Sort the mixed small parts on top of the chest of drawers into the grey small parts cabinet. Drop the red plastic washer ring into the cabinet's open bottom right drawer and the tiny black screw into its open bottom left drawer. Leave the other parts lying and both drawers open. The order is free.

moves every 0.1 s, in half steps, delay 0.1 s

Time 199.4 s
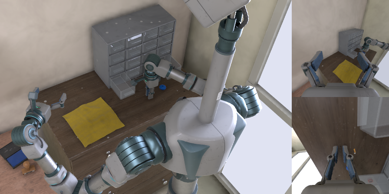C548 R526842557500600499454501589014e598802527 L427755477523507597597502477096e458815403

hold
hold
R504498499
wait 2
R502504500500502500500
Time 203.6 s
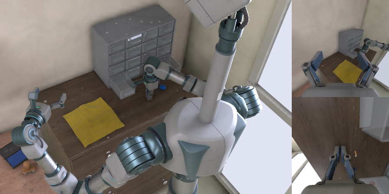C548 R526845557500600500456500590004e598803526 L427755477523507597597502477096e458815403

hold
hold
hold
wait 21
R502502500500500500495
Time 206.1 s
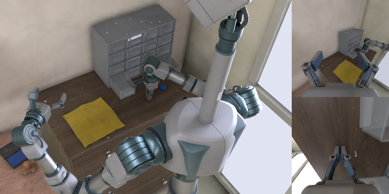C548 R526845557500600500456500590004e598803526 L427755477523507597597502477096e458815403

hold
hold
hold
hold
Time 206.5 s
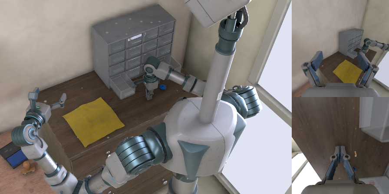C548 R526845557500600500456500590000e598803526 L427755477523507597597502477096e458815403

hold
hold
hold
hold
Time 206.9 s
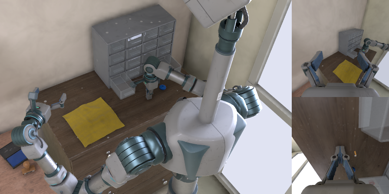C548 R526845557500600500456500590000e598803526 L427755477523507597597502477096e458815403

hold
R502498500
hold
hold
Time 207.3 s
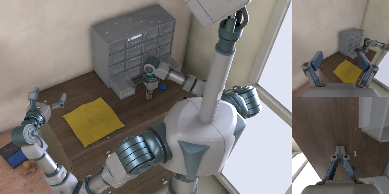C548 R525845557500600500456501590000e598803526 L427755477523507597597502477096e458815403

hold
hold
hold
R503488497500500500514
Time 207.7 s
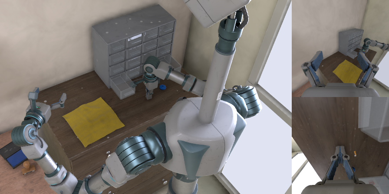C548 R525845557500600500456500590000e598803526 L427755477523507597597502477096e458815403

R505480497
R506482499
R504490499
hold
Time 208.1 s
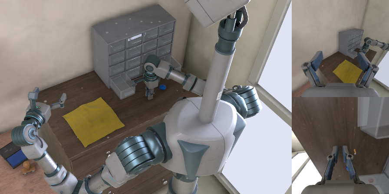C548 R526842557500600500456500590014e598803526 L427755477523507597597502477096e458815403

hold
hold
R502506500500496502500
R502514500500494502500
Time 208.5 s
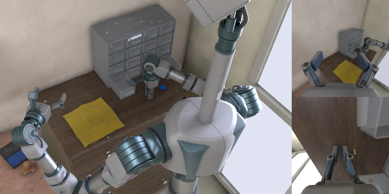C548 R526843557500600500455500590014e598803526 L427755477523507597597502477096e458815403

R504516499
R502512500500498500500
hold
hold
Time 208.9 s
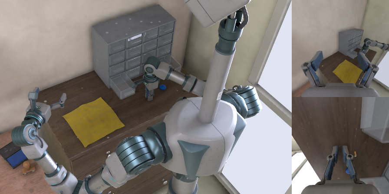C548 R526845557500600500454500589014e598803526 L427755477523507597597502477096e458815403

hold
R502504500498500500493
hold
R503504497500500500500
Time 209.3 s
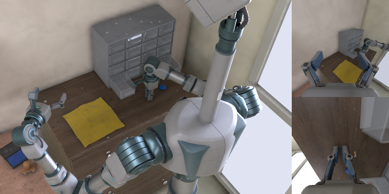C548 R525845557500600499454501589004e598803526 L427755477523507597597502477096e458815403

hold
hold
hold
hold
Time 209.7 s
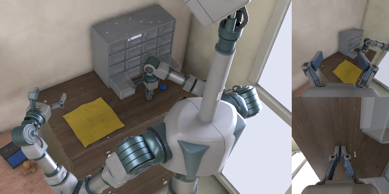C548 R526845557500600500454500589004e598803526 L427755477523507597597502477096e458815403

hold
hold
hold
hold
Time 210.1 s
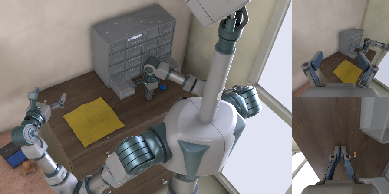C548 R526845557500600500454500589004e598803526 L427755477523507597597502477096e458815403

hold
R503502497498500500495
hold
hold
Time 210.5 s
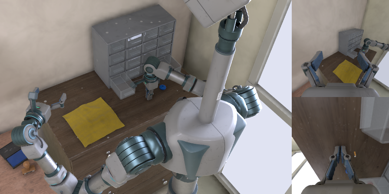C548 R526845557500600499454500589001e598803526 L427755477523507597597502477096e458815403

hold
hold
hold
hold
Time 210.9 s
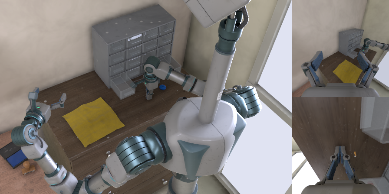C548 R526845557500600499454501589000e598803526 L427755477523507597597502477096e458815403

hold
R505490495
R506474490500500500500
R502454491505500505500
R494438491510500510500
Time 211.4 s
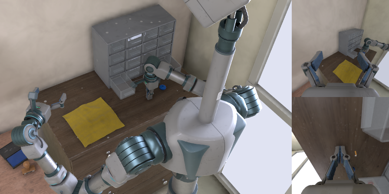C548 R526842556499600500454500589000e599803526 L427755477523507597597502477096e458815403

R476426495515500513500
R458424504521500518500
R440434514525500521500e474482512
R429448522528500522500
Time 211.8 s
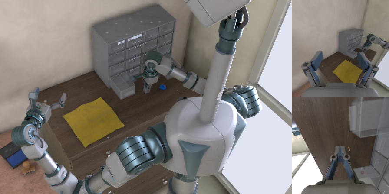C548 R519827556488599513455483588000e596800528 L427755477523507597597502477096e458815403

R422464528526500525500
R419478533526500525500
R422498534526500523500
R428518535523500519500
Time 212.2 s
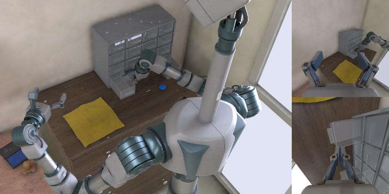C548 R502821563473591531460460582000e588799527 L427755477523507597597502477096e458815403

R448538531516500515500
R467550526510500508500e485506489
R484554520505500505500
R493546514
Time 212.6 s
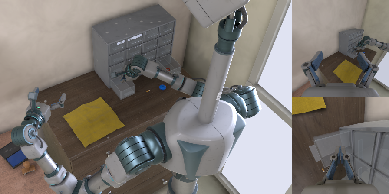C548 R491830569466585540463449578000e584800525 L427755477523507597597502477096e458815403

R497538507
R499526504
R502512501
hold
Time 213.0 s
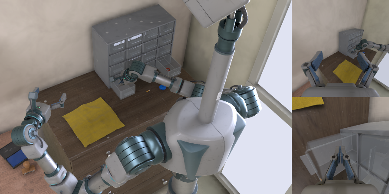C548 R489837571465585540464448578000e583802523 L427755477523507597597502477096e458815403

R504498499
hold
R504498499500500500513
hold
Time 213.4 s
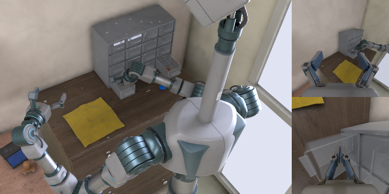C548 R489838571465585540464448578000e584802523 L427755477523507597597502477096e458815403

hold
hold
R504494499
R505480495
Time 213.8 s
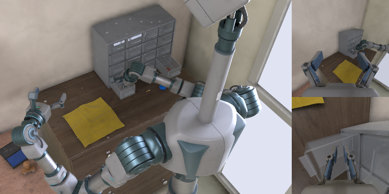C548 R489838571465585540464448578019e584802523 L427755477523507597597502477096e458815403

R508464490
R514448482
R519438475e509488514
R523430468
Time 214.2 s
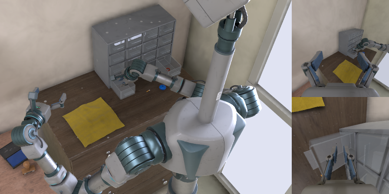C548 R491830568465585540464448578019e586801525 L427755477523507597597502477096e458815403

R528426461
R529432456
R529442456
R528454461
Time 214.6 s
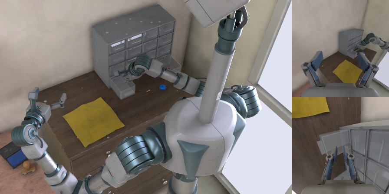C548 R496815560465584540464448577019e589800527 L427755477523507597597502477096e458815403

R527464465
R522472470e505496505
R517480476
R509488486
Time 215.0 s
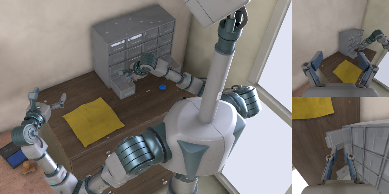C548 R501808553465584540464448577019e591800527 L427755477523507597597502477096e458815403

R505496495
hold
hold
hold
hold
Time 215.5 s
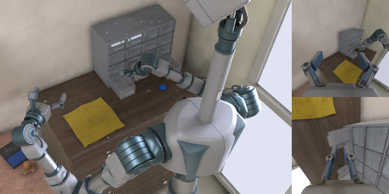C548 R502808552465585540464448578019e590800527 L427755477523507597597502477096e458815403

hold
hold
hold
hold
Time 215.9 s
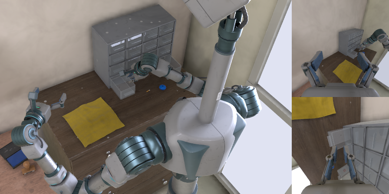C548 R502808552465585540464448578019e590800527 L427755477523507597597502477096e458815403

hold
hold
hold
hold
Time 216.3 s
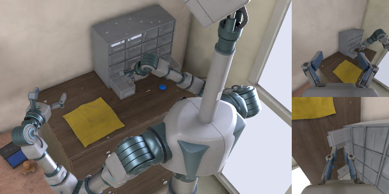C548 R502808552465585540464448578019e590800527 L427755477523507597597502477096e458815403

hold
hold
hold
hold
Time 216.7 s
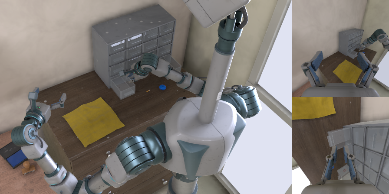C548 R502808552465585540464448578019e590800527 L427755477523507597597502477096e458815403

done
